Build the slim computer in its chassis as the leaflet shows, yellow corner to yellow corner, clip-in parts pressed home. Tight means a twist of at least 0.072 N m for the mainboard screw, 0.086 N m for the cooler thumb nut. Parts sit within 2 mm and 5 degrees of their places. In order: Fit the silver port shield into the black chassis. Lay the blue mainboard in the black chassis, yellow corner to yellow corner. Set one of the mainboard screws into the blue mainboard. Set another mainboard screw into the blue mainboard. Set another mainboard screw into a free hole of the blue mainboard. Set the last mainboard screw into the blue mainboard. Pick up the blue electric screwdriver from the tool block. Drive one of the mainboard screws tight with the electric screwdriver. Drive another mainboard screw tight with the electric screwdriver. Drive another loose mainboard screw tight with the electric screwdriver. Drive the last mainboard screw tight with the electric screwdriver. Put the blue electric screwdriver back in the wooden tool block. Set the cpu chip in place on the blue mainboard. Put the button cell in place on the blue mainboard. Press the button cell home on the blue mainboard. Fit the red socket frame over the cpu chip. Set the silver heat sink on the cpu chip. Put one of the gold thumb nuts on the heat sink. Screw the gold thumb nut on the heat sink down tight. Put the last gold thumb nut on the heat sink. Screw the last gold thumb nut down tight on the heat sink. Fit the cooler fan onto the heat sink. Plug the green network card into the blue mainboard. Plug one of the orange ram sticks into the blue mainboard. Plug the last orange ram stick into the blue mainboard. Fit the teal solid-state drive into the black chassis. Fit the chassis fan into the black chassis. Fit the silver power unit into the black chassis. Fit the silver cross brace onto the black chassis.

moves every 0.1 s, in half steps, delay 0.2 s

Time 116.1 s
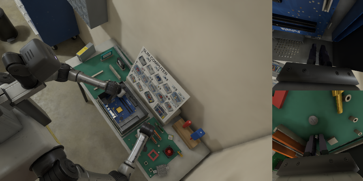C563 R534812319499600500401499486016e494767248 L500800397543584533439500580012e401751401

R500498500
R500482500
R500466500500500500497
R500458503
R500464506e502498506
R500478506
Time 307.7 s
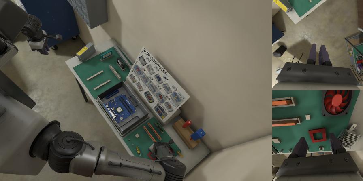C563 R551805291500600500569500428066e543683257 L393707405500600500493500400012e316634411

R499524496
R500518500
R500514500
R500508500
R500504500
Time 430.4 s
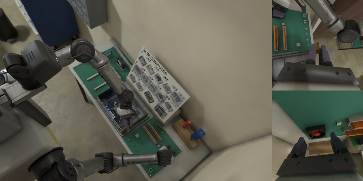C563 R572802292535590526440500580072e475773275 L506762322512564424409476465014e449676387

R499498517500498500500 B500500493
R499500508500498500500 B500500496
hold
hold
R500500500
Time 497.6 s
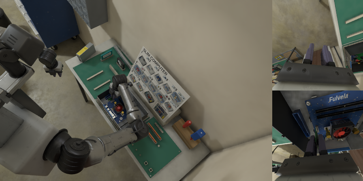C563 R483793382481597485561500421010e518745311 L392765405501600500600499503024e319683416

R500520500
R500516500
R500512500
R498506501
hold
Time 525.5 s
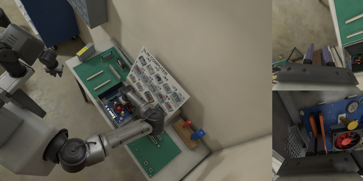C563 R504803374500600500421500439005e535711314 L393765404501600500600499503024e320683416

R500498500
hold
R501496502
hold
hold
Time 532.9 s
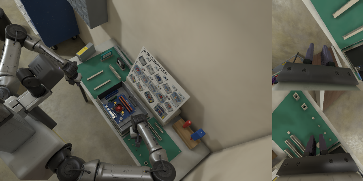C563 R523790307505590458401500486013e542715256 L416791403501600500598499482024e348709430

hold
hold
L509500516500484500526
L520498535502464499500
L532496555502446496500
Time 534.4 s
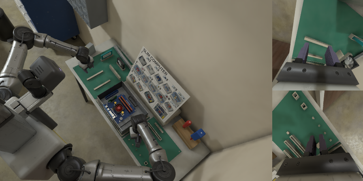C563 R523792307505590458401500486013e542715256 L434791434505600503562494579050e357713431

L542496570499428493500e544512499
L540494571496428493500e547510496
L540496571496428493500e550512494
L542496572498428491500e557514493
L539496567498432491500e559518491
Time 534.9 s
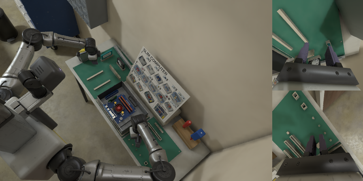C563 R523791307505590458401500486013e542715256 L446789454508599506493495600050e368715430

L532496555496444493500e549514489
L523500541498460494500
L513500521500480497500
L504500507
hold
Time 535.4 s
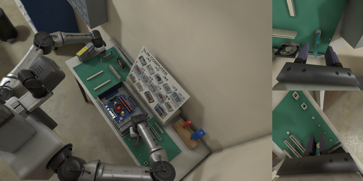C563 R523792307506590458401500486013e542715256 L455789470511599508442500582050e382719428

L500500500500500500500
hold
hold
hold
L512508508500500500472
L527514516
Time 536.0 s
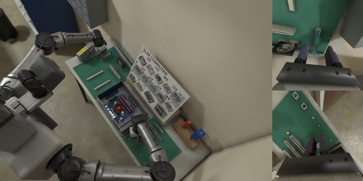C563 R523792307505590458401500486013e542715256 L455788471511599508440500580050e383719427

L534518518
L531518518
L519520513
L510522505
L503522503
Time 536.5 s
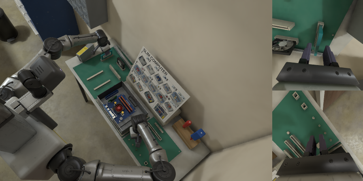C563 R523792307506590458401500486013e542715256 L462792475511599508440500580032e393725424

L501520502
L500512500
L500506500
hold
hold
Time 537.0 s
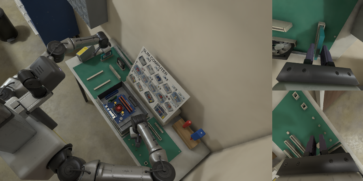C563 R523792307505590458401500486013e542715256 L463797475511599508440500580022e397729422

L500500500500498500492
hold
hold
hold
L500498500500500500493
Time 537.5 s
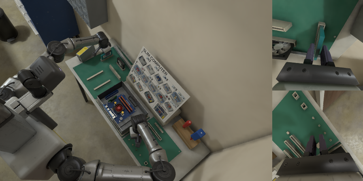C563 R523792307505590458401500486013e542715256 L463797475511599508439500579022e397729422

L500498500500500500494
L500500500500500500496
hold
L500496500500500500497
L500472500500500500497
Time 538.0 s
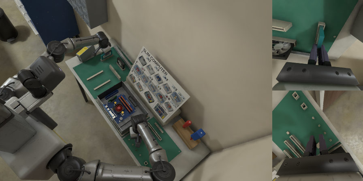C563 R523792307505590458401500486013e542715256 L463797475511599508439500579009e397729422

L500440500
L502408499e475438514
L502392493e475426514
L505394466
L511412437500502500500
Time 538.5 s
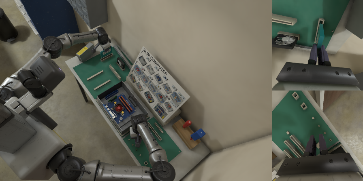C563 R523792307505590458401500486013e542715256 L463783475511599508439500579009e394722424

L515446407
L519476388501500502500
L521494378e489466499
L523498377
L523502380
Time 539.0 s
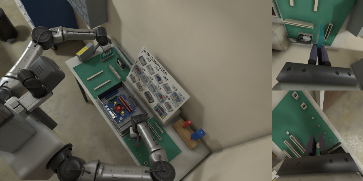C563 R523792307505590458401500486013e542715256 L466767457511599509439499580009e385707427

L523502380498500501500
L523502380e529480488
L523500380
L521500378501500502500
L523502380
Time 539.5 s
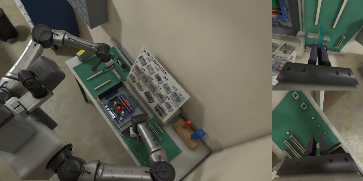C563 R523791307505590458401500486013e542715255 L472767423510599510439498579009e388700425

L519516385e556496476
L517534398e556506476
L512562434e544526483
L506582473500500500500e532546491
L499580496e519550497
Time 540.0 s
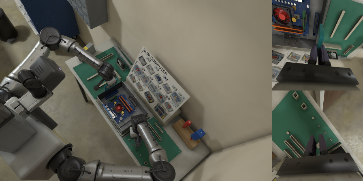C563 R523792307505590458401500486013e542715256 L477772394509599511439497579009e400698419

L498560501e511534498
L500532503e503518500
L500512500
L500500500
hold
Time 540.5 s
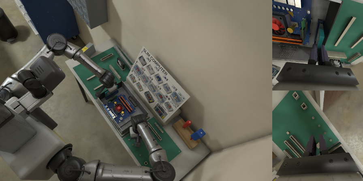C563 R523792307505590458401500486013e542715256 L477787392509599511439497579009e405708418

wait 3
L500508497
L500514497
L500514497
L500508500
L500510500
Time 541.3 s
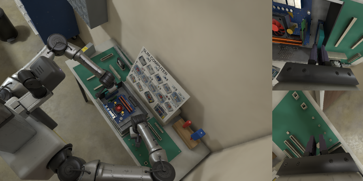C563 R523792307505590458401500486013e542715255 L477789392509599511439497579009e406709418

L500512500
L500510500
hold
hold
hold
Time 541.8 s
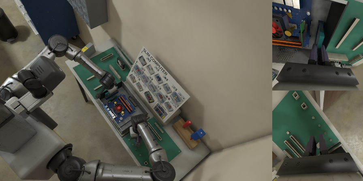C563 R523792307505590458401500486013e542715255 L477791392509599511439497579009e406711418

L499514498
L499526498
L499526498
L500516500
L500508500
hold
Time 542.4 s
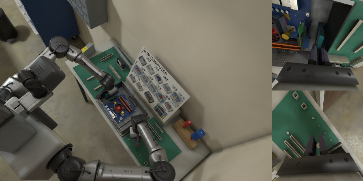C563 R523792307505590458401500486013e542715255 L477795392510599511439497579009e407713418

hold
L500500500
hold
hold
hold
L500500500500500500504
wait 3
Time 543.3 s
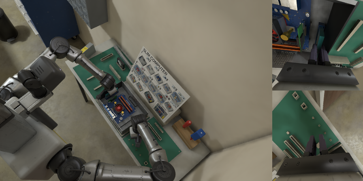C563 R523792307505590458401500486013e542715255 L478796392509599511439497579009e407714418

R497492503500494500500 L498492501
R488474508503482500500 L498472501
R472464519507466499500 L498452501
R445468534507452499500 L501444502
R422480547506442498500 L502454499
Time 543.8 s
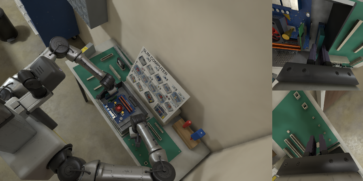C563 R522789307508591459402500481013e542714256 L477794392509599511439497579013e406712418

R410490555505442496500e494492606 L500474500
R408498556502446496500e487496620
R408500553498446494500e477500632
R408500553496446493500e465502636
R408498556495448491500
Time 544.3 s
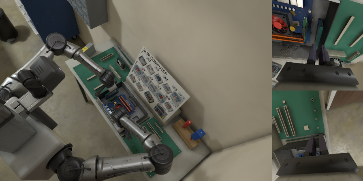C563 R503784319527592472422504438013e541712276 L478784392509599511439497579013e405707418

R408500556494448490500
R407498554492448488500
R408500553490450488500
R411502553488452486500e396478627
R425512544488460486500e396476609
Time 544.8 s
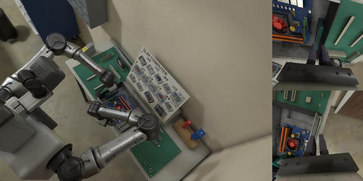C563 R481784332545588483456505410013e528713312 L478785392509599511439497579013e405707418

R457530527493478492500e436504561
R485538507496492498500e474526522
R502524499500498500500
hold
hold
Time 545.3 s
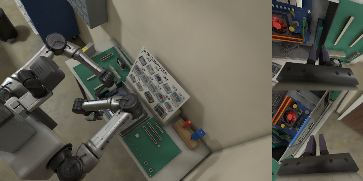C563 R463789342557582492487500401013e509713334 L477785392509599511439497579013e405708418

hold
hold
hold
hold
L498500501
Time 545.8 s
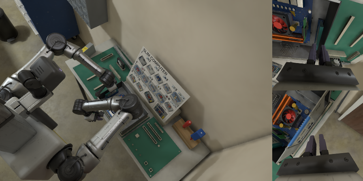C563 R464790342557582493488500401013e508714334 L478785392509599511439497579013e405708418

L497500503 B500500498
L494500505500498500500 B500500496
L492500507 B500500495
L491500508500496500500e494490502 B500500494
L489500509e494490502 B500500493
L488500510500496500500e487494506 B500500491
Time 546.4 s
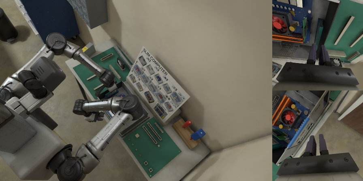C563 R464790342557582492487500401013e509714333 L477785392509599511439497579013e405707419

L485502510500496500500 B500500489
L484500512500496500500 B500500488
L481498514500494500500 B500500487
L479500518500494500500 B500500486
L478500517500494500500 B500500485
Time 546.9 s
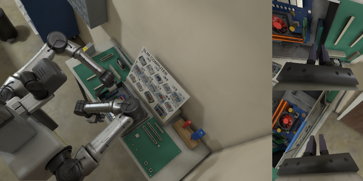C563 R466790339556582490483500401013e510714329 L477785392509599511439497579013e406706420

L476500518500494500500 B500500483
L476500518500492500500 B500500482
L473500521500492500500 B500500481
L472500522500492500500 B500500481
L470500523500492500500 B500500479
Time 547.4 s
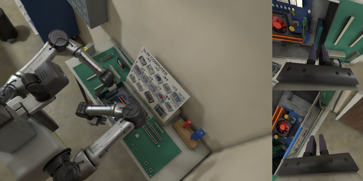C563 R469790335556582487477500403013e512714322 L477785392509599511439497579013e407706423

L470500523500492500500 B500500478
L469500525500492500500e468490515 B500500478
L467500526500490500500 B500500477
L467500526500490500500 B500500476
L464502526501490502500 B500500476
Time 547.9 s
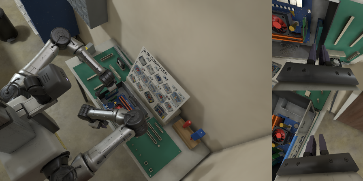C563 R472790330555582483470500404013e514714313 L477785392510599511439497579013e409705426

L464500526500490500500 B500500476
L463500527500490500500 B500500475
L464500529500490500500 B500500474
L464500529500490500500 B500500474
L464500529500490500500e461494516 B500500475
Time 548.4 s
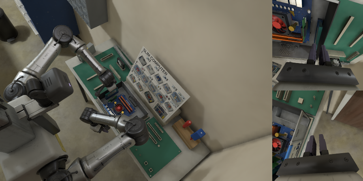C563 R475790323553582478461500408013e516714303 L477785392509599511439497579013e412704430

L463500527498490501500e461490516 B500500475
L463500527498488501500 B500500474
L463500527500488500500 B500500474
L463500527501490502500 B500500474
L464500529501490502500 B500500475
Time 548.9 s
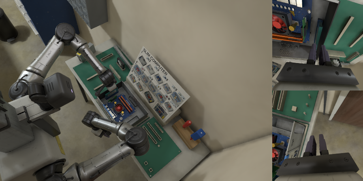C563 R478790315551582473453500412013e516713292 L477785392509599510438498579013e414703433

L465500527500490500500 B500500475
L465500527500490500500 B500500476
L464500526500490500500 B500500476
L467500526500492500500 B500500477
L469500525500492500500 B500500477
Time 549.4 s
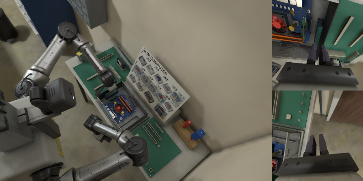C563 R479790308548582469445500417013e516714281 L477785392509599511438497579013e417704436

L470500523500492500500e465498512 B500500478
L469500522500492500500 B500500479
L472500522500492500500 B500500480
L472502522500492500500 B500500481
L475500519500492500500 B500500482
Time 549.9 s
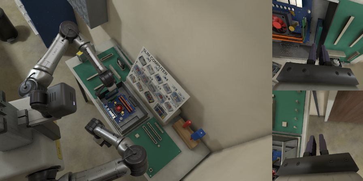C563 R481790302545582465439500421013e515713271 L477784392509599510439497579013e418704438

L476500518500492500500 B500500483
L478500517501494502500 B500500484
L479500516501494502500 B500500485
L481500514500494500500 B500500486
L483500514 B500500488
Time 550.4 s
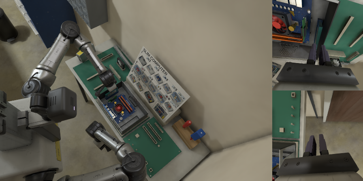C563 R481790296543582462434500425013e513713264 L477785392509599511439497579013e419706440

L485500513500496500500 B500500489
L486500512500496500500 B500500491
L488500508500496500500 B500500492
L490500506 B500500493
L494500505500498500500 B500500494
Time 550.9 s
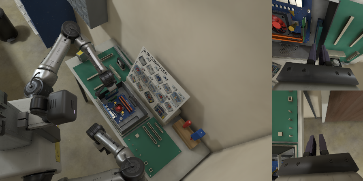C563 R481790292541582460431500428013e512713259 L477785392509599511439497579013e420707441

L495500504 B500500496
L497500503500498500500
hold
hold
hold
